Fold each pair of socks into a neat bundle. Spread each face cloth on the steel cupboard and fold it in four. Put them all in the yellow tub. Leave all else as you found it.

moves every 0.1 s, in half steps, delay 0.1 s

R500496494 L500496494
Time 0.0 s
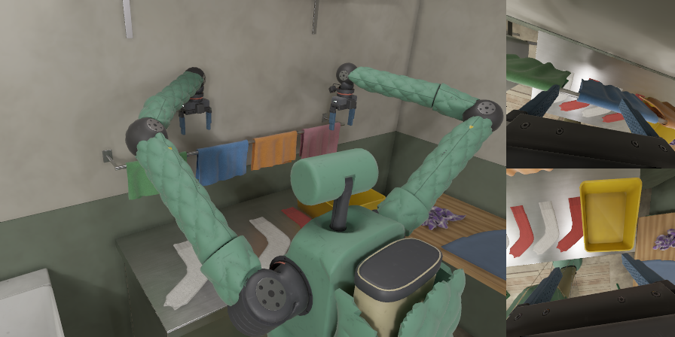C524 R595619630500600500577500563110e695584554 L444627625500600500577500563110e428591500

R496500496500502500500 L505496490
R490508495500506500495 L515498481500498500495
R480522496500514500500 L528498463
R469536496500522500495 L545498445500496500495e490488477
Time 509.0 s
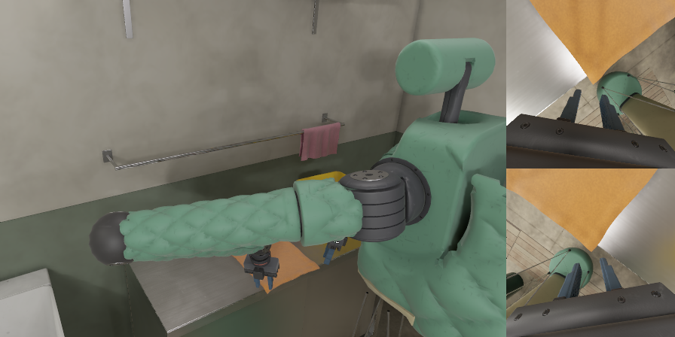C524 R577729550479598498510505599035e682630624 L516730511511598518595495469035e435619416

R496502493528478498500e432498509 L509502498512522527500
R496504493528480498500e430498507 L507504499510522526500
R495506491530478497500 L508504500510522526500
R495506491530478497500 L508504500510522526500
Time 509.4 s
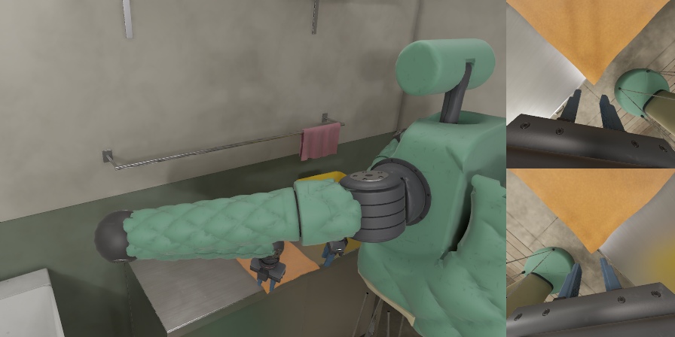C524 R576730549479596516492482598035e667632625 L518730512494596526586518453035e436622422

R495506491528478498500 L508506500510522529500
R496504490528478498505 L511506500510522529505
R496506490528478498500 L513506502510522526500
R493506490528480498500 L510506502510522526500e509524524
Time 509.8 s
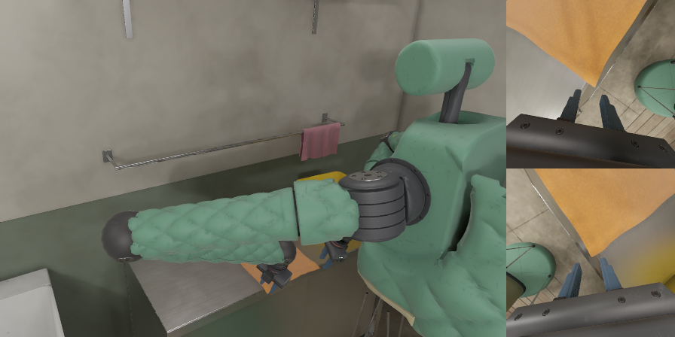C524 R574730548475591532477462589040e654635624 L519730513481591535572538442040e437626429

R492508491528480498500 L510508502510520526500e511538512
R490508490528478498500e451516491 L511510500512522527500e511536512
R490510490527478497500e474530489 L510510502510522526500e510534507
R493510490526480498500e472524488 L510508502509520524500e510536499
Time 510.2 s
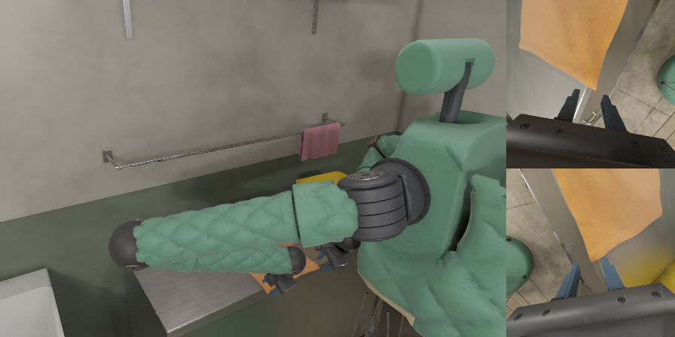C524 R572731546471585544465447577040e645638622 L521732513472585545556553436040e439632430

R496508493520486501500 L510508502508514517500e507524502
R499506496513490499500 L508506500505510512500e504508510
R500504497 L506504500
hold
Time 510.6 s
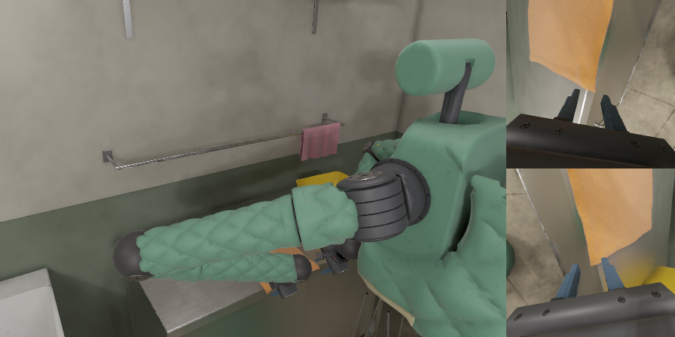C524 R570733545467579552457439566040e639643620 L522733514467579551543561433040e441639429

R503502497501500501500 L503502500501500501500
hold
hold
hold
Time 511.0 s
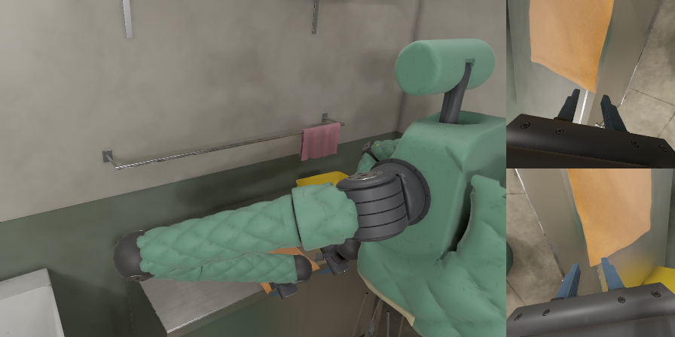C524 R570732545466578552457438566040e639643620 L522733514466579552543562434040e441639429

hold
R504504499
R506506500 L504504499
hold
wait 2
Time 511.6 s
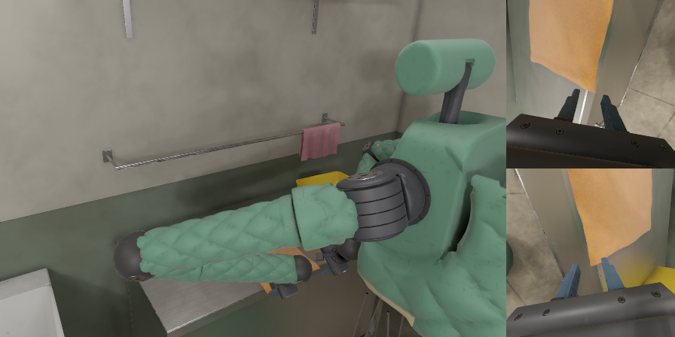C524 R571733545466578552457438566040e639643620 L522733514466579552543562434040e441640429

R503504500e515494505 L506504500
R504508504e530502503 L506508503
R507514510e538506503 L505514509
R506518516500500500500e539504504 L504520513
R502522517 L502522514
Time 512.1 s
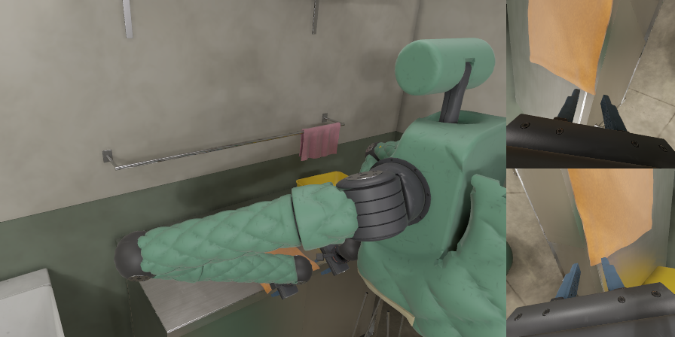C524 R571734547467579552457438566040e644645619 L522734515466579552543562434040e441640430

R497520517 L498520515
R492518518500500500500 L494518517
R491516517 L492516515
R494512511 L494512511
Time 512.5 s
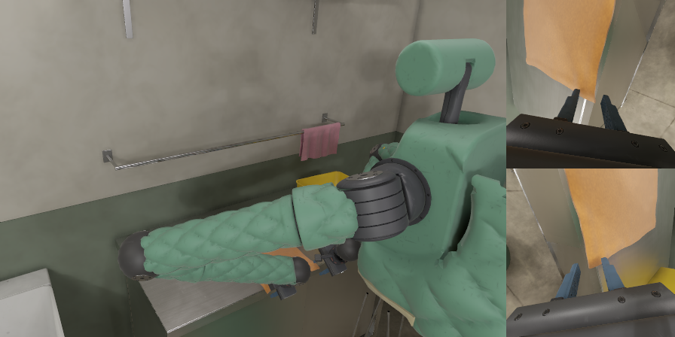C524 R570738551467579552457438566040e647646620 L521738519466579552543562434040e442642433

R497506506 L497506506
L500504503
R501502499
hold
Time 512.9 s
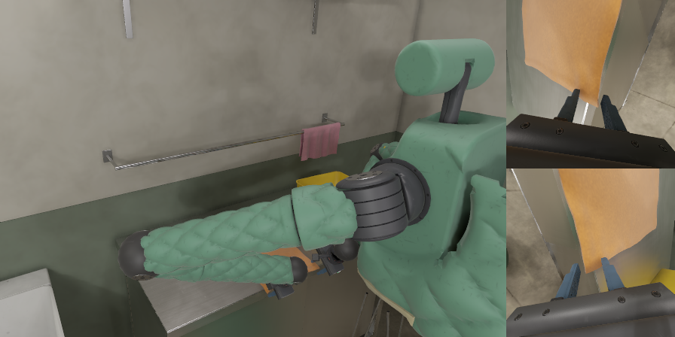C524 R569739553467579552457438566040e648646620 L519740521466579552543562434040e442642433

R501502499500500500488 L503502497500500500488
L503500497
hold
hold
